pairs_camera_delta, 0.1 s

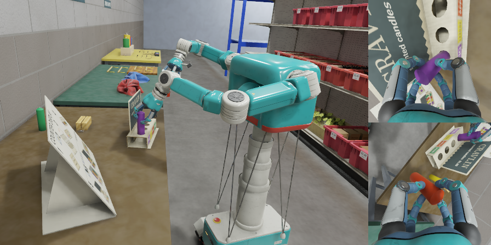R -84 -221 1458, -40 90 -17, -88 -43 -19, 29, tips 0 -21 122, 23 0 122, 0 22 123, -20 0 122. L -183 -18 1173, -59 71 39, 73 25 64, 30, tips 0 23 122, 21 0 121, 0 -21 121, -22 0 122. Base. Camera 523, 5 -94 -35

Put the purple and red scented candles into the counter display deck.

R: position x=+0 y=+0 z=+0 grip=-15 thumb thumb_x=-1 thumb_y=+12 thumb_z=-5 index index_x=-19 index_y=+2 index_z=-9 middle middle_x=-5 middle_y=-23 middle_z=-12 ring ring_x=+24 ring_y=+2 ring_z=-15 | L: position x=+0 y=-1 z=+0 grip=-15 thumb thumb_x=+0 thumb_y=-14 thumb_z=-6 index index_x=-16 index_y=+2 index_z=-7 middle middle_x=-3 middle_y=+17 middle_z=-8 ring ring_x=+21 ring_y=+2 ring_z=-12 | base forward=+0 left=+0 turn_left=+0.0
